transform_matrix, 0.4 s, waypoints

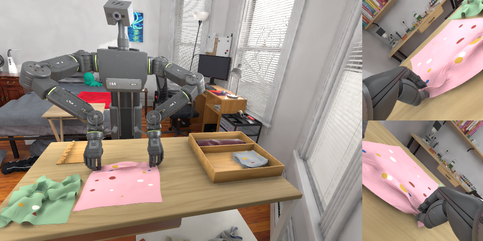R 545 -99 13, 3 0 -100, 100 0 3, 0, tips 13 31 104, 17 42 106, 2 44 106, -11 38 102, -23 40 92. L 552 121 13, 1 0 -100, -100 1 -1, 0, tips 14 -35 103, 19 -46 106, 5 -43 104, -11 -39 102, -23 -40 92. Base. Camera 1227 36 499, -89 27 -37, 25 96 8
right matrix: -0.001 1.000 0.028 0.545 1.000 0.001 -0.001 -0.099 -0.001 0.028 -1.000 0.013; gripper: 0.000; thumb: 0.013 0.031 0.104; index: 0.017 0.042 0.106; middle: 0.002 0.044 0.106; ring: -0.011 0.038 0.102; little: -0.023 0.040 0.092
left matrix: -0.007 -1.000 0.009 0.552 -1.000 0.007 0.005 0.121 -0.005 -0.009 -1.000 0.013; gripper: 0.000; thumb: 0.014 -0.035 0.103; index: 0.019 -0.046 0.106; middle: 0.005 -0.043 0.104; ring: -0.011 -0.039 0.102; little: -0.023 -0.040 0.092
base: 0.000 0.000 0.000

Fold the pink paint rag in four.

right matrix: -0.001 1.000 0.025 0.545 1.000 0.001 -0.002 -0.098 -0.002 0.025 -1.000 0.016; thumb: 0.019 0.070 0.079; index: 0.015 0.019 0.093; middle: 0.004 0.030 0.098
left matrix: -0.003 -1.000 0.001 0.552 -1.000 0.003 0.003 0.122 -0.003 -0.001 -1.000 0.017; thumb: 0.019 -0.070 0.080; index: 0.015 -0.022 0.093; middle: 0.004 -0.034 0.099; ring: -0.011 -0.040 0.102; little: -0.023 -0.041 0.092
